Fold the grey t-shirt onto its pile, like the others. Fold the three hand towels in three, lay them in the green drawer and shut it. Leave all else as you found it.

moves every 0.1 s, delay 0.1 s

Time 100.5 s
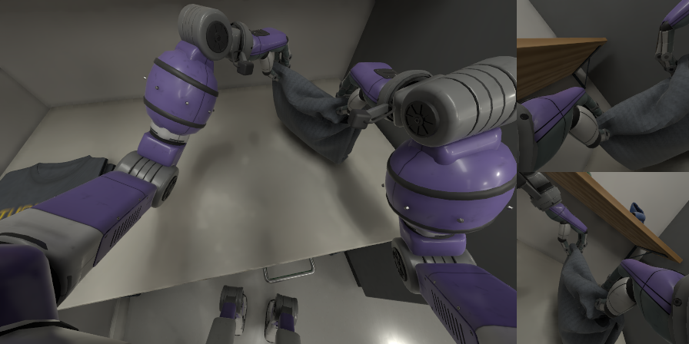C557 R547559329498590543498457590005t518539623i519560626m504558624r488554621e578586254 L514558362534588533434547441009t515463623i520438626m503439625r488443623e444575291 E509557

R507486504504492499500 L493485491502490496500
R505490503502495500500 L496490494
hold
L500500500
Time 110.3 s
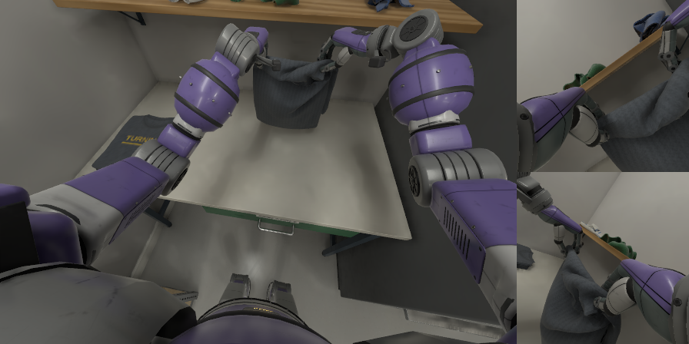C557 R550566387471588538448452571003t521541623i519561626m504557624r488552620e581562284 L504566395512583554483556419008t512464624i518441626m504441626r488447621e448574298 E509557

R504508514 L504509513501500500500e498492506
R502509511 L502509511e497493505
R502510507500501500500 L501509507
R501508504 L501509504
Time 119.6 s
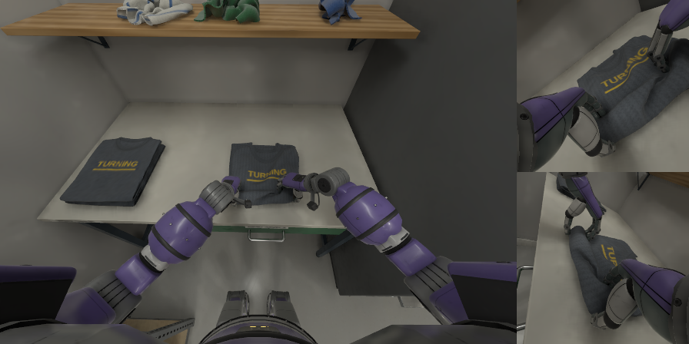C554 R530649326499600500426499568055t515515624i521585625m504585624r488586621e585593248 L478649325500600501493501400054t515485624i521416625m504416625r487421622e428600243 E500554

R504502497t500495500i500504500m500508501r499500500 L499502496t500505500r500496500
R503502497t500495500i500504500m500508501r500502500 L500501496t500506500i500494500m499494501r500494500
R503502497t500495500i500503500m500507501r500503500 L500502496
Rt500494500i500504500m500508500r500505500 L500501497t500506500i500494500m499495500r500494500
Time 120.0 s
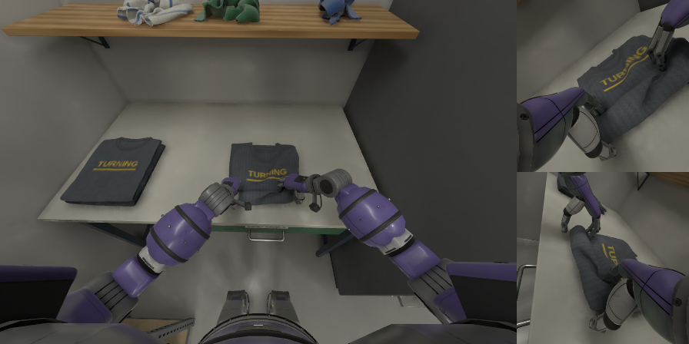C554 R531649325499600500426499568067t515509624i521591625m504591624r488588621e586593247 L478649324500600501493501400066t515491624i521409624m504409625r487415622e427600242 E500554

R502502499r500504501 L499501498i500496500m500496500
R501502499t500494500i500504500m500508500r500506500 L499502498t500506500i500494500m500494500r500494500
R501502499m500506501r500503500
Ri500502501m500504501r500502500 Li500498501m500498501
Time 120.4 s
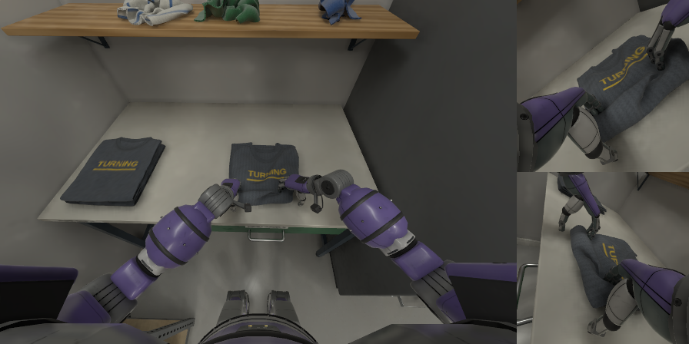C554 R532649325499600500426499568078t515503624i521596625m504597624r488594622e587593246 L478649323500600501493501400078t515497624i521404625m504404625r487409622e427600241 E500554

R501501500i500500501m500502501 L499500500
R500497500i500498501m500500501r500499500 L499497500i500502501m500502501
R500492500i500497501m499499501r500498500 L500492501i500503500m500502500
R500484501i500496500m499498500 L500483501i500503500m500503500
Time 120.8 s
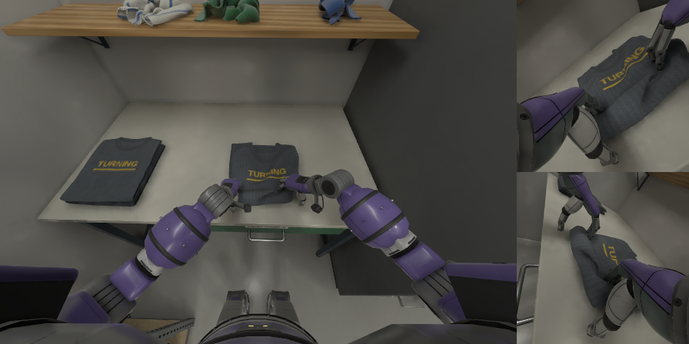C554 R532648324499600500426499568081t515501624i521596625m504597626r488595621e587593246 L478648322500600500493500400080t515498624i521403626m504403625r487407622e426600241 E500554

R500477501m500498500 L500476501i500503500m500503500
R500473500m500497500 L500473500i500502500m500503500
R500474500m500497500 L500474500
R500482500m500497500 L500482500
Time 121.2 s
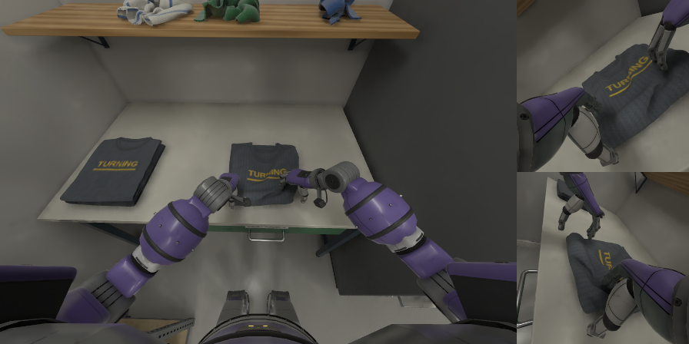C554 R532639324500600500426500568078t515501624i521592625m504595626r488593622e590591247 L478639323500600500493500400076t515498624i521407626m504407625r487407622e426600242 E500554

hold
R500500500
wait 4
R500500501 L500500501 B499500500
R500500503 L500500503 B497500500
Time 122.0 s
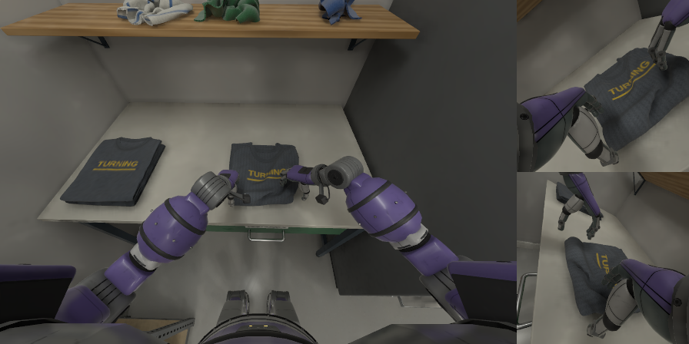C554 R532636324500600500426500568076t515501624i521593625m504592626r488593622e591590247 L478636323500600500493500400076t515498624i521407626m504407625r487407622e425599243 E500554

R499500505 L499500504 B496499500
R499500506 L498500505 B494499499
R499500507 L498500507 B493499499
R499500508 L499500508 B491499499
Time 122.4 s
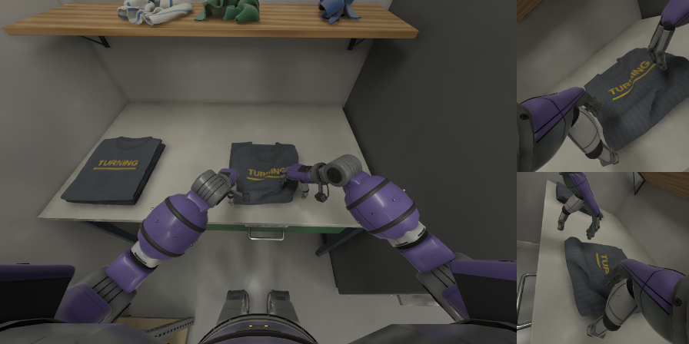C554 R532636326500600500426500568076t515501624i521593625m504592626r488593622e590590249 L478636324500600500493500400076t515498624i521407626m504407625r487407622e426599244 E500554

R497500509 L498500509 B490498500
R497500511 L498500511 B489498500
R498501512 L498500512 B488498500
R498500513 L498500513 B487498499
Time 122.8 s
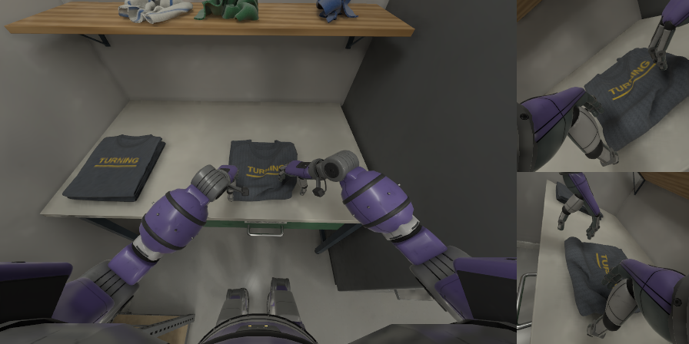C554 R531636330500600500426500568076t515501624i521593625m504592626r488593622e588590252 L477636328500600500493500400076t515498624i521407626m504407625r487407622e426599247 E500554

R497500514500499500500 L497500514 B486498499
R497500514 L497500514 B485498499
R497500516 L497500515 B484498499
R496499516 L497500516 B484497499
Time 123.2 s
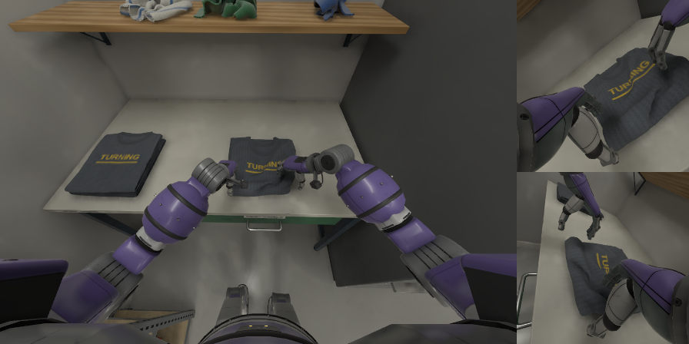C554 R530636336500600499426500567076t515501624i521593625m504592626r488593622e585590257 L476636334500600500493500400076t515498624i521407626m504407625r487407622e427598251 E500554

R496500516 L496500516500499500500 B483497499
R497500517 L496500517 B483497499
R497500518 L497500517 B482498499
R496500517 L496500517 B483498499
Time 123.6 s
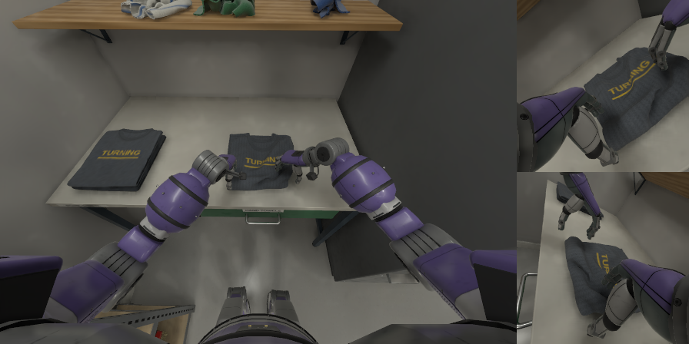C554 R528636343500600499426500567076t515501624i521593625m504592626r488593622e581589263 L474636340500600500494500400076t515498624i521407626m504407625r487407622e428597256 E500554

R496500518 L496500517e500495513 B482497499
R496500518 L496500517 B482497499
R497500518 L497500517 B482497499
R497499516 L497499516 B483497499
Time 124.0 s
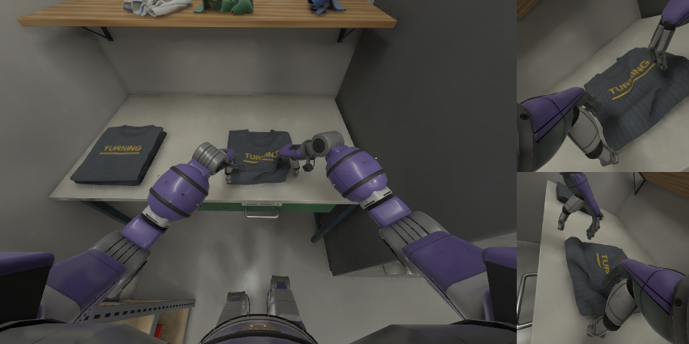C554 R527636350500600499426500567076t515501624i521593625m504592626r488593622e577588269 L473636347500600500494500400076t515498624i521407626m504407625r487407622e429595261 E500554

R497499516501499500500 L497500515 B484497499
R497501516 L497500516 B485498499
R497500515 L497500514 B486498499
R496500514 L496500514 B486498499
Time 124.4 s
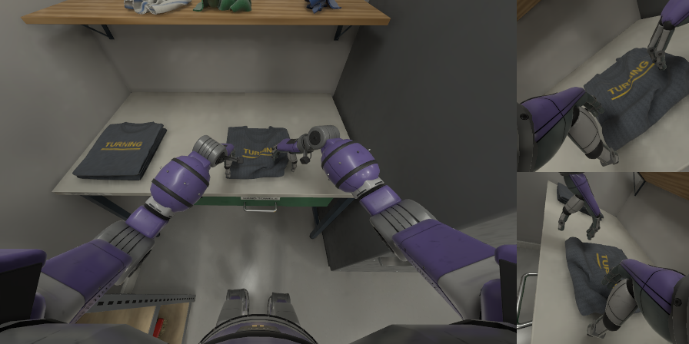C554 R526636357500600500425500566076t515501624i521593625m504592626r488593622e573586274 L472636354500600500494500400076t515498624i521407626m504407625r487407622e431593266 E500554

R497500513 L497501513 B487498499
R498500512 L498500512 B488498499
R498500510 L498500510 B489498500
R498500510 L498500510500499500500 B490498500
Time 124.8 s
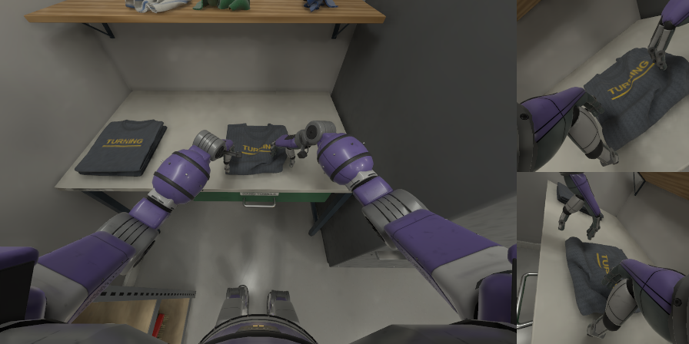C554 R524636362500600500425500566076t515501624i521593625m504592626r488593622e569583279 L471636359500600500494500400076t515498624i521407626m504407625r487407622e432591270 E500554

R498500508 L498500508 B492499500
R498500507 L498500506 B493499499
R499501506 L498500505 B494499499
L499500504 B496499500
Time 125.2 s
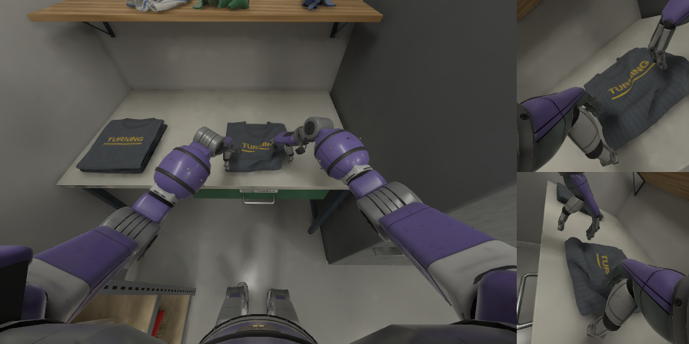C554 R523636365500600500425500566076t515501624i521593625m504592626r488593622e567581282 L470636363500600500495500400076t515498624i521407626m504407625r487407622e433590272 E500554

R500499502 L500499503 B498500500
hold
R499500502
L500501500
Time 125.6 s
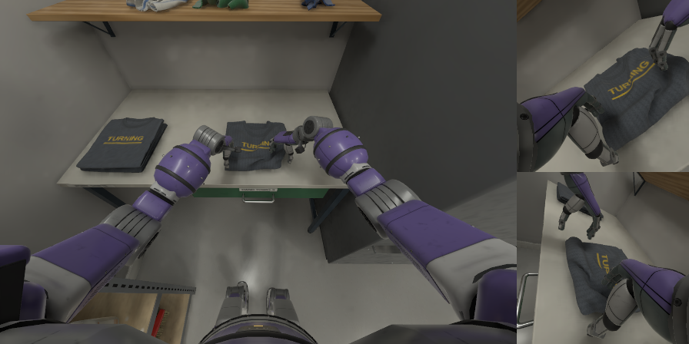C554 R523636366500600500425500566076t515501624i521593625m504592626r488593622e566581283 L469635364500600500495500400076t515498624i521407626m504407625r487407622e433589273 E500554

hold
hold
hold
R495500506500505500500r500498500 L500501506500499500500t500499500i500502500m500501500r500501500
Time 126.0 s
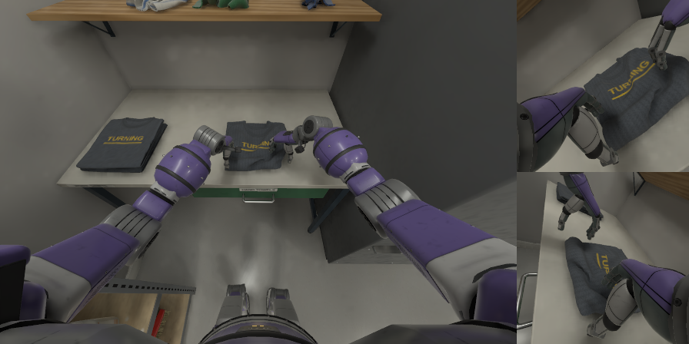C554 R523636367500600500425500566076t515501624i521593625m504592626r488593622e566581283 L470636364500600500495500400076t515498624i521407626m504407625r487407622e434589273 E500554

R490501511500510500500t501505500i500497500m500499499r500497500 L500501512t500496500r500502500
R486502514500512500500t500502500i500498500m500498500r500498500 L500502516500498500500t500498500m500502500
R488503513500512500500t500505500i500497500r500497500 L500503515t500496500i500502500r500503500
R490503512500512500500t500511500i500493500m500496500r500498500 L500504512500498500500t501491500i500506500m500504500
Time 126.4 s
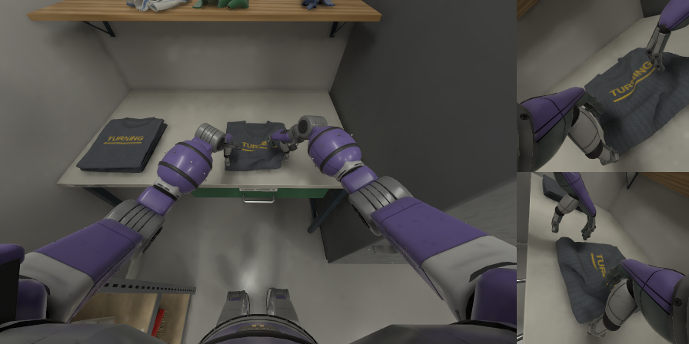C554 R520636370500600500433500574072t515504624i521591625m504591625r488591622e562580285 L470636368500600500496500400072t515496624i521409625m504408625r487409622e436588276 E500554

R491503510500512500500t500501500i500499500m501500500r500497500 L501504510t500498500i500503500r500503500
R494505506500512499500t500504500i500497500m500498500 L500505507501498500500t500496500i500502500
R496505504501512499500t500496500i500501500m500499500 L500506505t500503500
R498507502m500498500 L500506502
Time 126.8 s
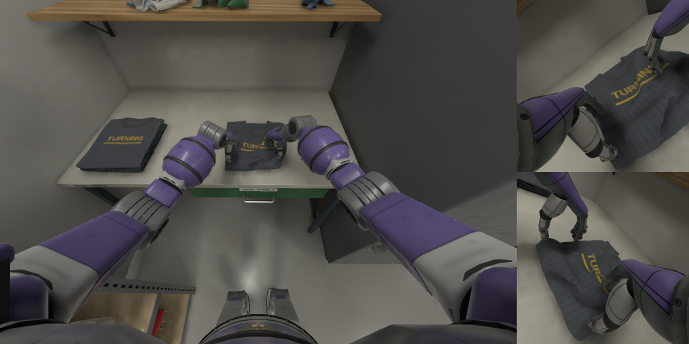C554 R516637374500600499447500585065t515509624i521587625m504589625r488588621e556580286 L470638372500600500499500400064t515492624i521413626m504412625r487412622e439586279 E500554

R499508501500503500500 L500508501
R501510500 L500510500
R500511500 L500512500
R500514500 L500513500
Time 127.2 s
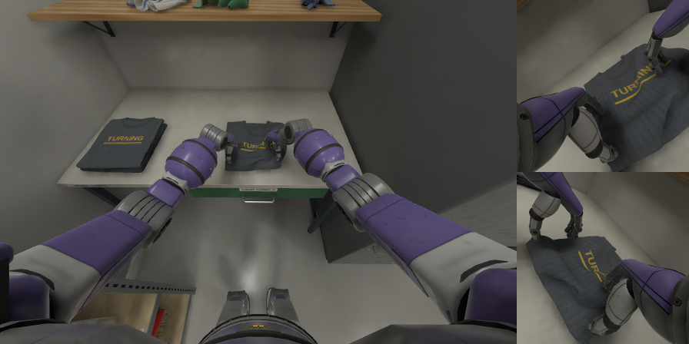C554 R516641375500600500453500588066t515507624i521587625m504588625r488588622e554580286 L470641373500600500499500400065t515493624i521413626m504412625r487412622e440586279 E500554

R499515500 L500514500
R500517500 L500515500
R500516500 L500515500
R500511500 L500511500
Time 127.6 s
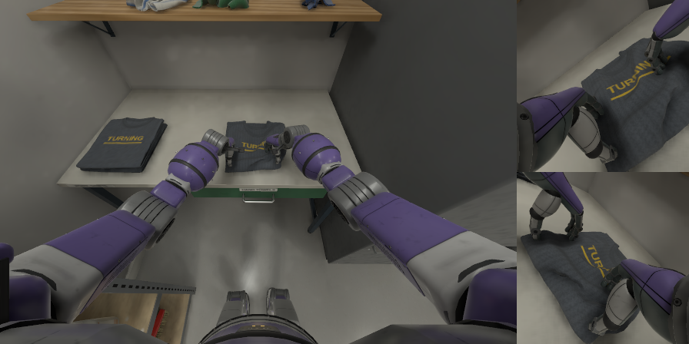C554 R516647375500600500452500588066t515507624i521587625m504588625r488588622e552580287 L470647373500600500499500400065t515493624i521413625m504412625r487412622e442586279 E500554

hold
R501504499
Ri500501500
Li501500500
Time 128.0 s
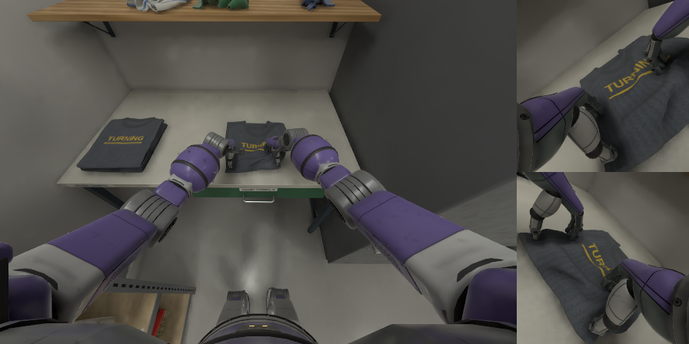C554 R516649375500600501452499588065t515506624i521587625m504587625r488588621e550579287 L470649373500600501499501400066t515494624i521413625m504413625r487412622e443586280 E500554

hold
hold
R502503498t501497500i500504500m500504501r500502500 L499503498t500503500i500498500m501498500r500498500
R504503497t501496500m500505501r500503500 L499503497t500504500i500497500m501497500r500497500
R504504497t501494500i500507500m500507501r500504500 L499503497t500506500i500495500m500495500r500496500
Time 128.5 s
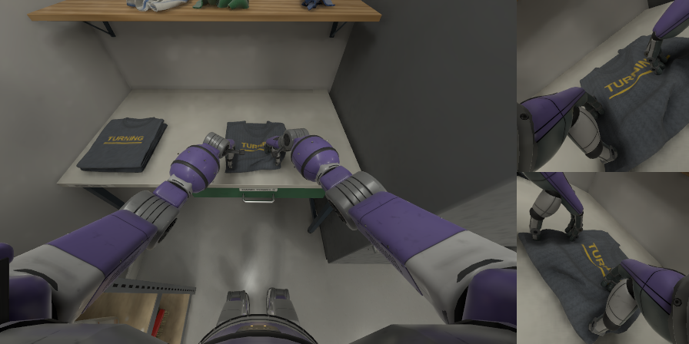C554 R516649375500600501452499588068t515506624i521588625m504588625r488589622e551580287 L470649373500600501499501400067t515494624i521412625m504412625r487411622e443586279 E500554

R504504497 L499503497r500498500
R505503497t500494500i500507500m499507500r500504500 L499503497t500508499i500494499m500494500r500496500
R505503497t500494500i500506500m499507500r500504500 L498503497i500494499m500494500r500497500
R505503497i500506499m499508499r500504500 L498503497t500509499i500493499m500493500r500496500
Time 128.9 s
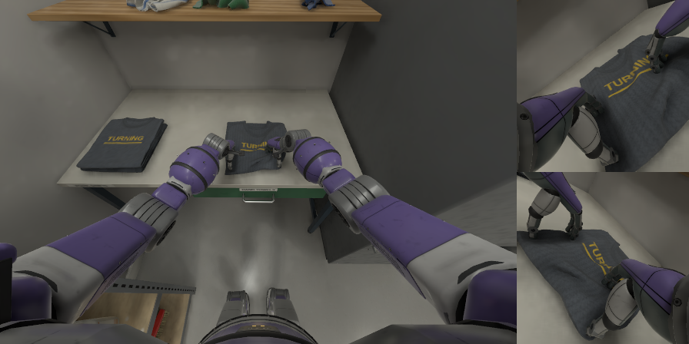C554 R517649374500600501452499588081t516499625i521595626m504594625r488593622e552581286 L470649372500600501499501400077t515499624i521407625m504407625r487407622e442587278 E500554

R505503497i500506499m499508500r500505500 L499502497i500495500
R505503497i500505499 L499502497t500509499i500494500m500493500r500496500
R505503497t499498500i500505499m499506500r500504500 L499502497
R504503497 L499502497t500507499i500494499m500493500r500496500
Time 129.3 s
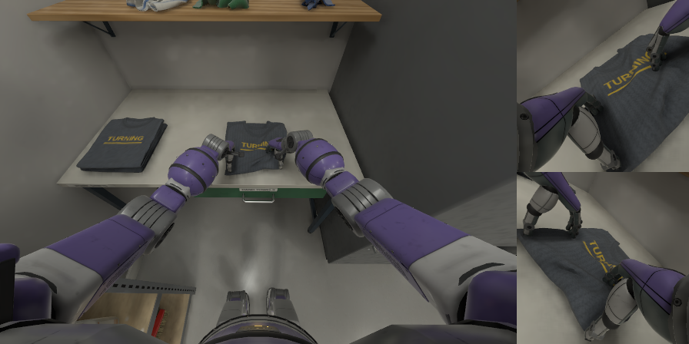C554 R519649373500600501452499588092t515496624i521602625m504602625r488599622e554582284 L469649371500600501499501400091t515506624i521400625m504401625r487403622e441588277 E500554

R505503497t500496500i500504500m499505500r500504500 L499502497t500506499m499494500r500496500
R505503497 L498502497t500506498i500495499m499493500r500496500
R505503497t500497500r500503500 L499502498i501496499m499494500r500496500
R505502497t500498500m499501501r500502500 L499502498t500499500m499495500r500497500
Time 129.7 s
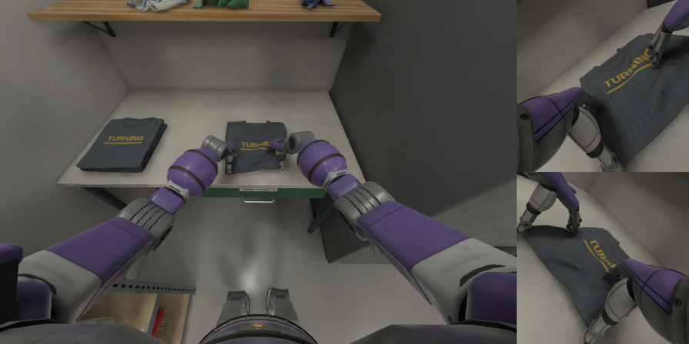C554 R520649372500600501452499588096t515491624i521607624m504607625r488603622e556583283 L469649369500600501499501400096t515513622i521394624m504394625r487398622e441589276 E500554

R505503497t500497499i499501499m499502501r500503500 L499502497t500497501i500501500
R505503497t500497499i499500499 L498502497t500499501m499496500r500497500
R505503497i499499500m499500501r500502500 L498502497i500503501
R504502497i500497501m499498501 Li500504501m500499500
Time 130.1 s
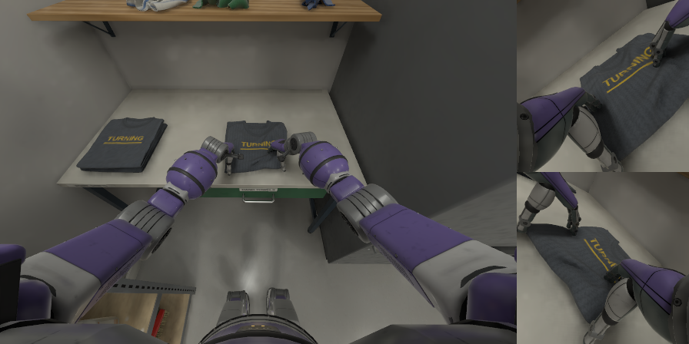C554 R521649371500600501452499588096t515488623i521608623m504611625r488607621e557584282 L469649368500600501499501400096t515512623i521394623m504390625r487395622e440589275 E500554

Ri500494502m498496500 L499501499t500499500i500505502
R502503499i500493502m498495500 Li500506502m499502500
Ri500492503m499494501 Li500507502
Ri500492503m499494501 Li500507501m499503500
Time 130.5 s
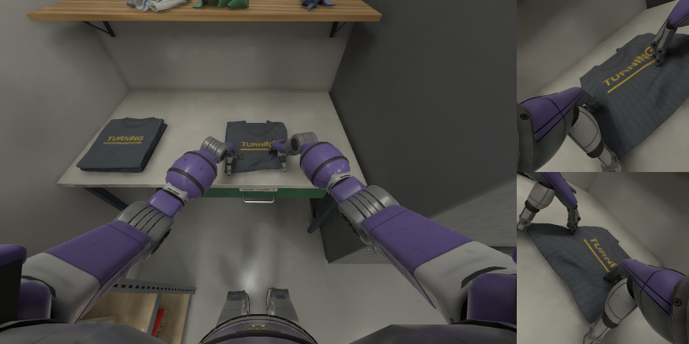C554 R522649370500600501452499588096t515488623i520604624m504610625r488607621e558584281 L469649368500600501499501400096t515512623i521397625m504390625r487394622e440590275 E500554

Ri500492502 Li500506501
Ri500492502m499495501 Li500505501m499503500
Rm499496501 Li500505501m499502501
Ri501495501m499496501
Li500505501
R502503494 L499502496i500505501
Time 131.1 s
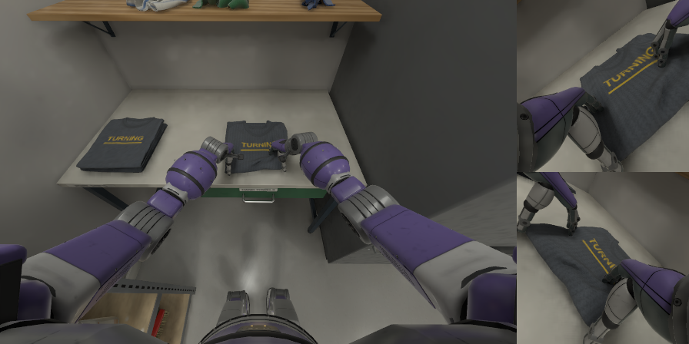C554 R521649371499600501452499588096t515488623i521598626m504606625r488607621e558584281 L469649368500600501499501400096t515512623i521403626m504393625r487394622e440589275 E500554

R502503488 L499502490i500505501
R503504483m500498500 L499502486m499501500
R502503482 L499502484
R502503482i500496501m500499500 L498502485
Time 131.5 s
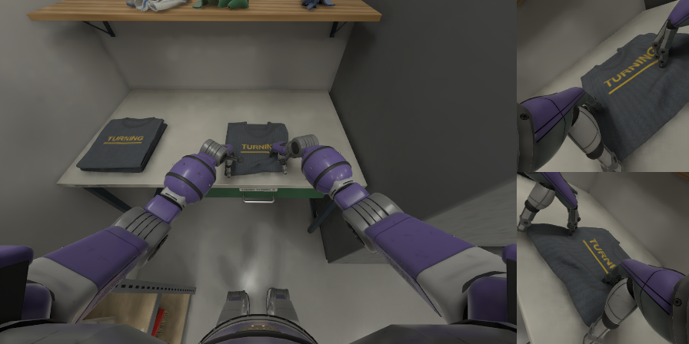C554 R522649366499600501452499588096t515488623i521598626m504605625r488607621e560587278 L469649365500600502499502400096t515512623i521405626m504394625r487394622e438591272 E500554

R502504482 L498502485
R502503482 L498502485i499503501
R502503483 L499502486
R502503482m499499501 L499502485
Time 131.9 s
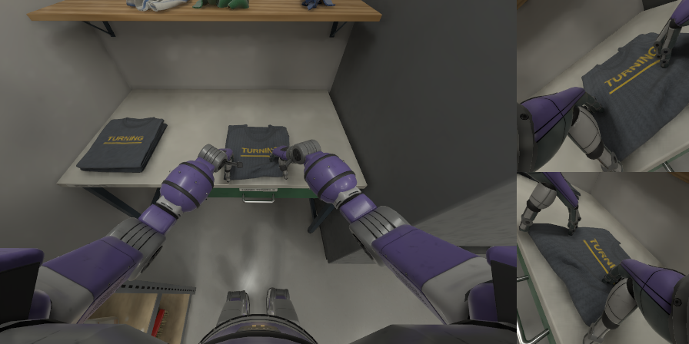C554 R522649360500600501452499588096t515488623i521598626m504606625r488607621e564590272 L469649359500600501499501400096t515512623i521405627m504394625r487394622e436594267 E500554

R502503482 L499502485
R502503482 L499502485i500502500
R502504482m500499500 L499502485i500501500
R502503482 L498502485e492502491
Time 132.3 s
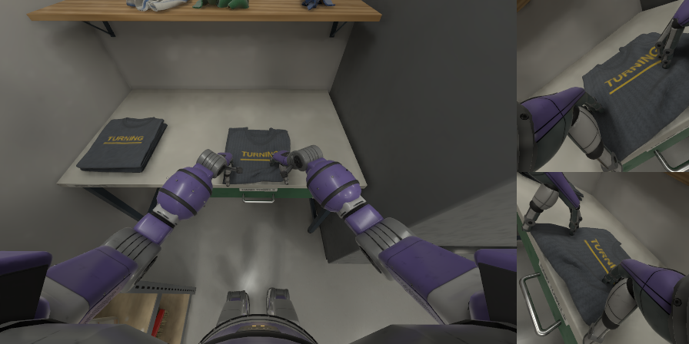C554 R522649353499600501452499588096t515488623i521598626m504606626r488607621e567593267 L469649353500600501499501400096t515512623i520406627m504394625r487394622e434595262 E500554

R502503482 L498502485
R502503487 L499502489i500501500
R502503493i500496501 Li500501500
L499502498i499500500
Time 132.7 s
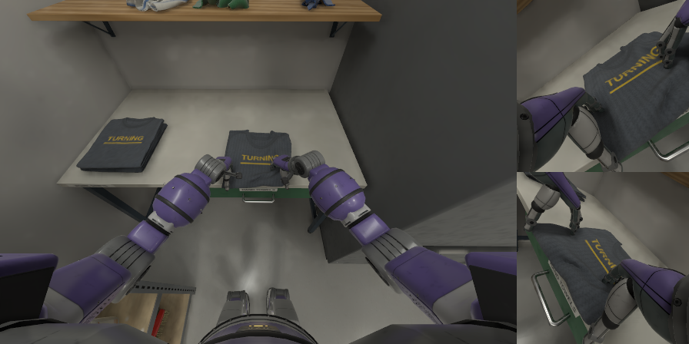C554 R522649348499600501452499588096t515488623i521598626m504606625r488607621e570595262 L469649349500600501499501400096t515512623i521405627m504394625r487394622e431597259 E500554

Li500501500m499500500
Ri499497500
Li500501500
Li500500501
Ri500497501 Lm500501501
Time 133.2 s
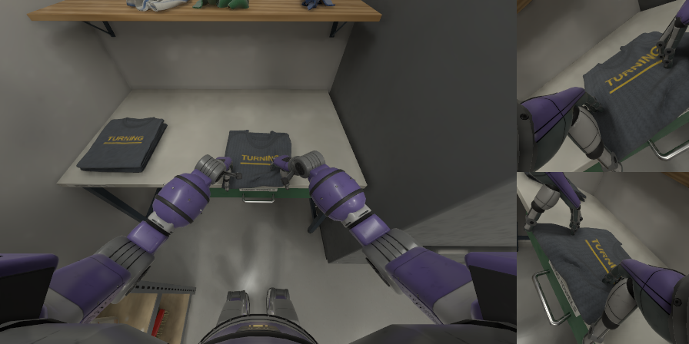C554 R522649348499600501452499588096t515488623i520598626m504607625r488607621e570595261 L469649349500600501499501400096t515512623i521404626m504393625r487394622e431597258 E500554

Ri500496501 Li500501500
Ri500495501 Li500500499
Li500497499
Li500497499
